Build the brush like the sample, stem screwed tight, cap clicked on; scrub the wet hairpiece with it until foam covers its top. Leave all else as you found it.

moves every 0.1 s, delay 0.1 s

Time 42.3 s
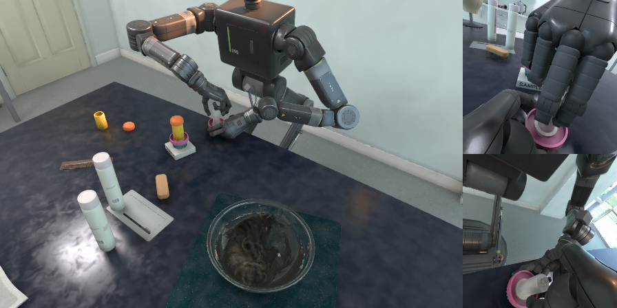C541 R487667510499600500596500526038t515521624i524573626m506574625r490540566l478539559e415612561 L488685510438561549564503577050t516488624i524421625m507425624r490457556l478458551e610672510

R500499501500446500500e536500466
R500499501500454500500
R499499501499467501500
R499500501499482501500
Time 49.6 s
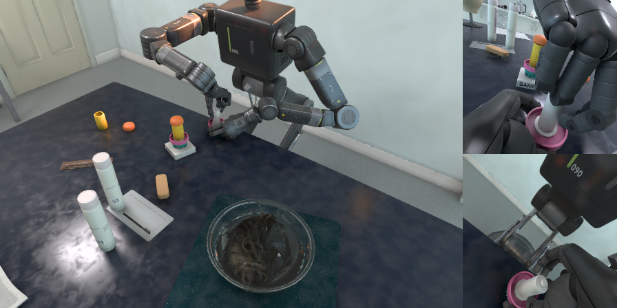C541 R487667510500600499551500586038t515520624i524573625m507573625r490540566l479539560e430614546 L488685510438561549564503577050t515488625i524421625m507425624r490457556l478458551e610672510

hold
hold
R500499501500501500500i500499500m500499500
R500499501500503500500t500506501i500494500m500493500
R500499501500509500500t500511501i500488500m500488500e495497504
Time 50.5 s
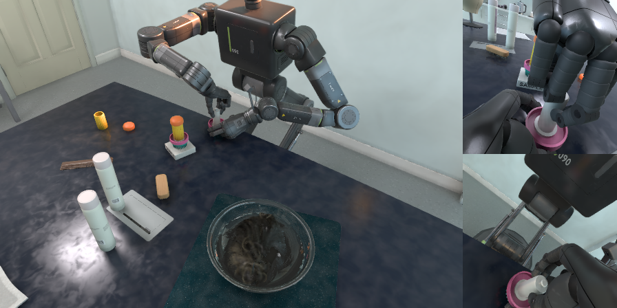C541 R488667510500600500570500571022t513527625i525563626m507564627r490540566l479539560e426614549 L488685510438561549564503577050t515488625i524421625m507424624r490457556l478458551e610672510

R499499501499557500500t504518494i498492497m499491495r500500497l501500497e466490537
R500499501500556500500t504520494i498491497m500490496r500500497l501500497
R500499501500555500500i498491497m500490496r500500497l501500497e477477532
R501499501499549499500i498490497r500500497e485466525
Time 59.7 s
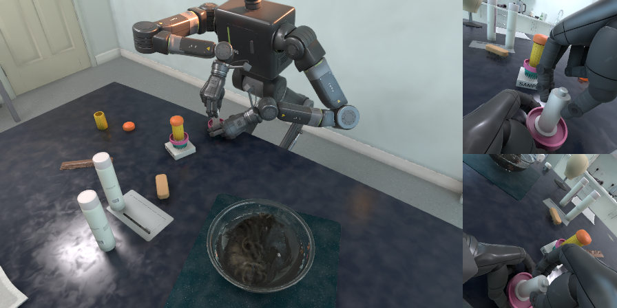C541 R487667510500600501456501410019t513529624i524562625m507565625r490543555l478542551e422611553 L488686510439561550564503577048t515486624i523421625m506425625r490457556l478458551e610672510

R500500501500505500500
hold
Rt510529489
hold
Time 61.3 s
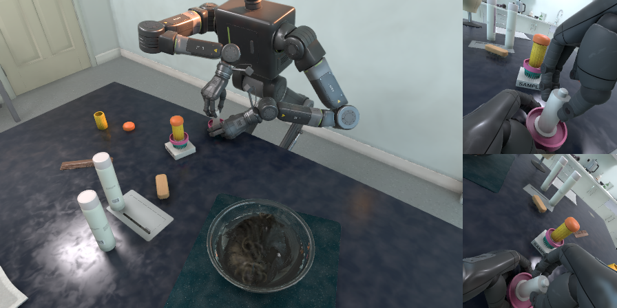C541 R488668510500600501434501425019t512529624i524561625m506565625r490543555l478542551e428609547 L488686510439561550565503576048t514486624i523422625m506425625r490457556l478458551e610672510

hold
hold
R499500501500498500500t507516496i499494498m500492497
R499500501500495500500t499500500i500499500m500499500
R499500501500493500500t500499500i500501500m500501500 Lt506471494
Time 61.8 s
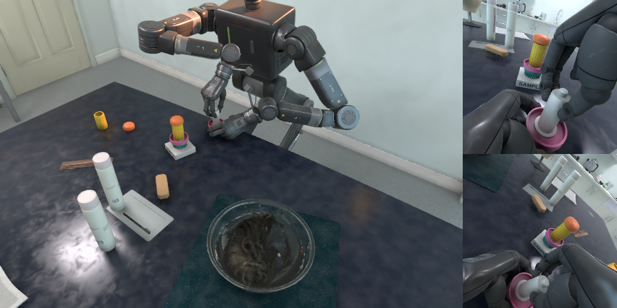C541 R488668510500600501434501425019t512529624i524561625m506565625r490543555l478542551e428609547 L488686510439561550565503576048t514486624i523422625m506425625r490457556l478458551e610672510

R500499501500493500500t500501500m499500500 Lt504478496i499512498m499510497
R500493501t501501500m500501500 Lt501492500i500504500m500503500
R499485501500499500500t501500500i500501500m500501500 Lt498500500i500499500m500499500
R495477501499502500500t502494500i500509500m500507500r500499502l500499501 Lt498501500i500499500m500498500
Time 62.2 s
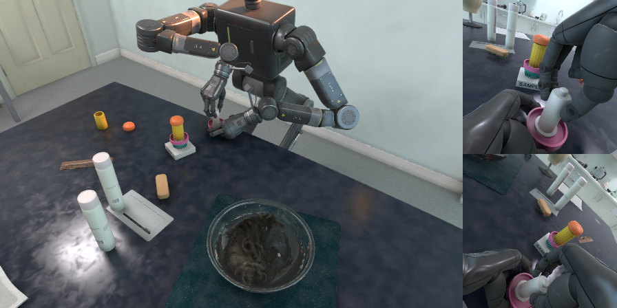C541 R487667510501600501441501419023t511527624i524563625m506567626r490543555l478542551e426608549 L487685510438561549564503577049t515487624i523421625m506425624r490457556l478458551e610672510

R487473502499504499500t503487500i500516500m500512500r500496504l501497503e493475510 Lt499501500i500498500m500498500
R471481504498505498500t503483499i500518500m500515499r500499505l500499504e479471524 Lt500502500i500498500m500498500
R456490505497505497500t502489500i500511500m500509500r500499503l501499503e466482538 Lt500504500i500495500m500493500r500501502l500501501
R446499505496505496500t500496500m500504500r500500506l500501504e459499548 Lt501510500i500489500m500488501r500503503
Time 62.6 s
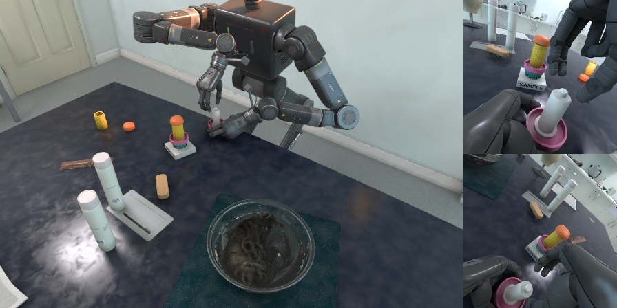C541 R483658510501600499437500422048t515515624i524578625m506578626r490541559l478540554e422600553 L488685510438561549564503577054t514490624i523419625m506422625r490457556l478458551e610672510

R443502505496505495500l501499504e461507553 Lt501513500i501485500m500484501r500502506l501502505
R443503505496505495500t500501500r500500504l501499504e463515557 Lm500487500r500501504l500501503
R443502505496506496500r500500502 Li500495500r500500503l501501506
R442502505495506496500l500500501 Li500499500r500500502
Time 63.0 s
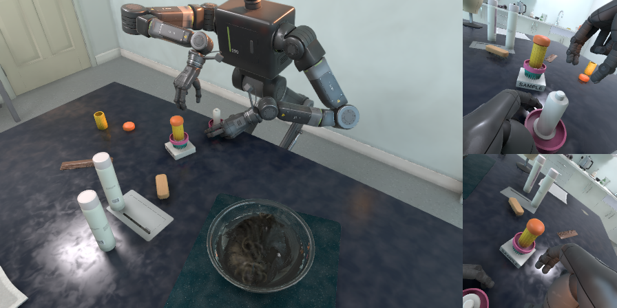C541 R461659512507600494432501427056t515511624i524582625m506582626r490540565l479539558e407601574 L487685510438561549564503577083t515503624i524404626m506406626r490460561l478460555e610672510

R443502505495506496500 Lr500500502l501501504
R443503506495505496500 Lm500499500r500500502
R443503505496505496500 Lr500500502
R442502505495506496500e494505549 Lr500500502
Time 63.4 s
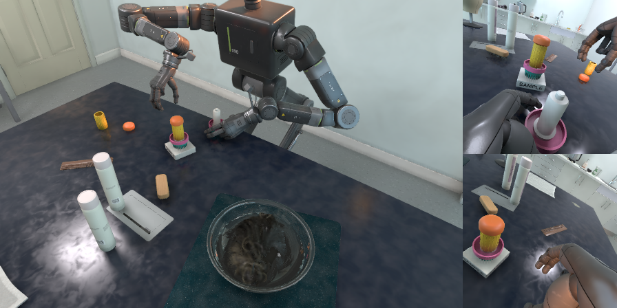C541 R439660514512598487427500432056t515511624i524582625m506582626r490540566l479539559e398607596 L488685510438561549564503577086t515504624i524403626m506403625r490460564l479461559e610672510

R444502505495506496500e497503543
R444502505495506497500
R444503505495505497500
R443503504495505497500
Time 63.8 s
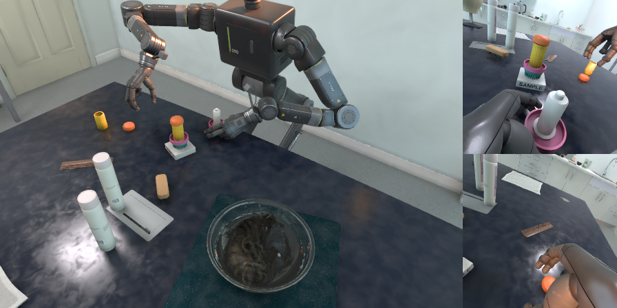C541 R416661515517597480422500438056t515511624i524582625m506582626r490540566l479539559e397609614 L488685510438561549564503577087t515504624i524403626m506403625r490460565l479461559e610672510

R444502505495505497500
R444502505495506497500
R444502505495506497500e502501513
R448503504495506497500e501500507
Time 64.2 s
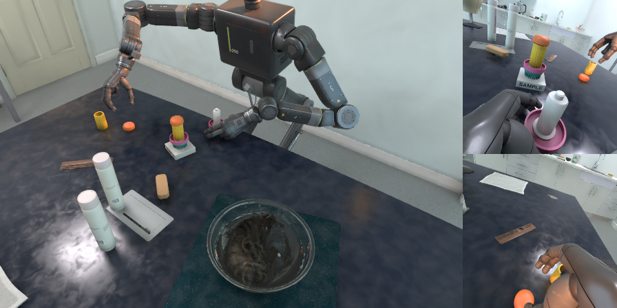C541 R394663517519594472418500443056t515511624i524582625m506582626r490540566l479539559e398611623 L487685510438561549564503577087t515504624i524403626m506403625r490460566l479461559e610672510

R453502504495505498500
R462503503496504498500
R470503502497503499500
R484506501498503499500
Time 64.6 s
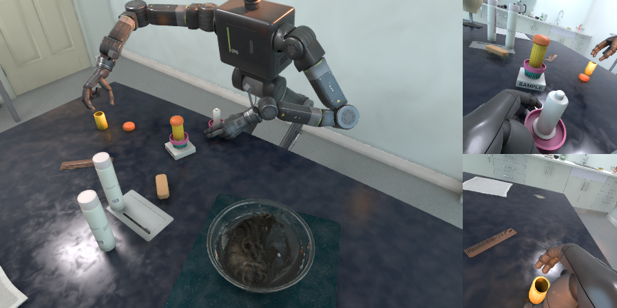C541 R375664518521591465414500449056t515511624i524582625m506582626r490540566l479539559e398612626 L487685510438561549564503577087t515504624i524403626m506403625r490460566l479461559e610672510

R494508501
R500506500
hold
hold
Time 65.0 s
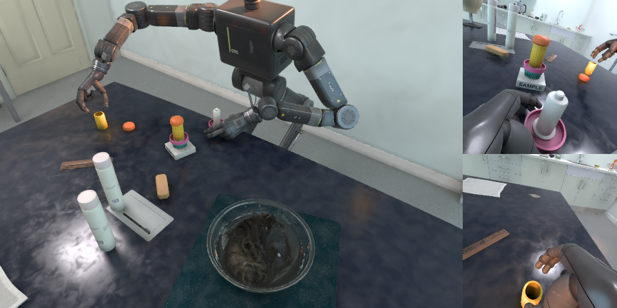C541 R370667518521591463413500451056t515511624i524582625m506582626r490540566l479539559e398613625 L487685510438561549564503577087t515504624i524403626m506403625r490460566l479461559e610672510

hold
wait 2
R502499499 L501500499
hold
hold
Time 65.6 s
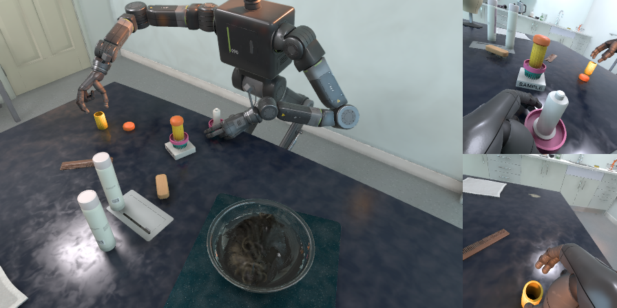C541 R370667518521591463413500451056t515511624i524582625m506582626r490540566l479539559e398613625 L487685510438562549564503577087t515504624i524403626m506403625r490460566l479461559e610672510

L501499500
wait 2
R501505501t500503500i500499500m500498499
R502512501t500508500i499496500m500496499r500500499l500500499
R501521501t500503500i500498500m500498500r499500500l501500500
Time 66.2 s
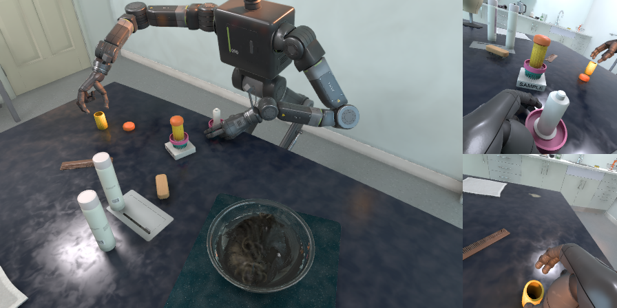C541 R370668518521591463413500451054t515513624i524582625m506581625r490540566l479539559e398614625 L488685510438561549564503577087t515504624i524403626m506403625r490460566l479461559e611672510

R501523500t500501500i500498500m500498500
R501520500t500505500i500494500m500494500r500500501l500500501
R501514500t500511500i500488500m500488500
R501507501t500511500i500488500m500489500
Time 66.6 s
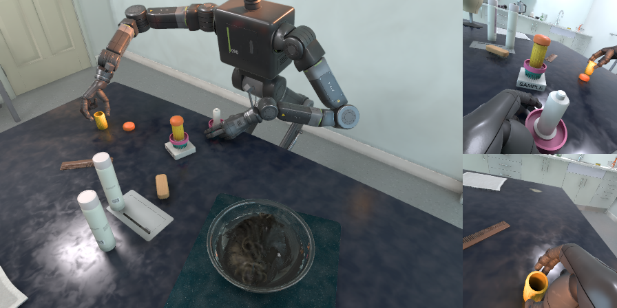C541 R371677518521591463413500451043t515518624i524576625m506576625r490540566l479539560e398617624 L487685510438562549564503577087t515504624i524403626m506403625r490460566l479461559e611672510

Rt500510500i500489500m500489500
Rt500503499i499500499m500500499r500500499l500500499
Rt501511497i499498498m500499498r500500497l501500497
R500501500t501517495i499496498m500497497
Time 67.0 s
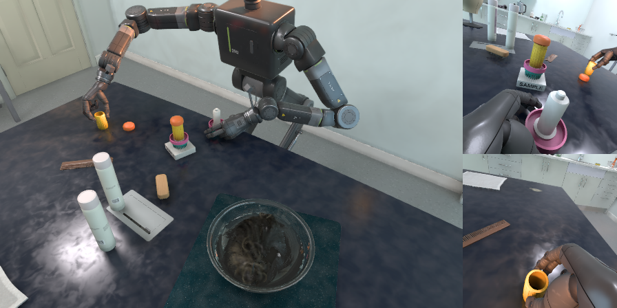C541 R371678518521591463413500451034t515521625i524570625m506570625r490540566l478539559e398618624 L488685510438561549564503577087t515504624i524403626m506403625r490460566l479461559e611672510

Rt501514496m500495498r500500497l501501497
Rt500514497i499491499m500492499r500500497l501501497
R501495500500499500500m500492498r500500497
R501488500t500512498i499492499m500493499r500500497l500500498e500492501
